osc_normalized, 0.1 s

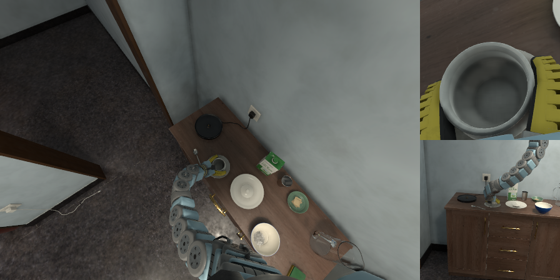R 406 -223 39, -15 -81 -57, -98 19 0, 84. Base. Camera 265 -34 1040, 29 -22 -93, -60 -80 0

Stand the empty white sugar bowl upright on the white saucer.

[-0.002, 0.003, -0.006, 0.009, 0.007, -0.001, -1.00, 0.000, 0.000, 0.000]
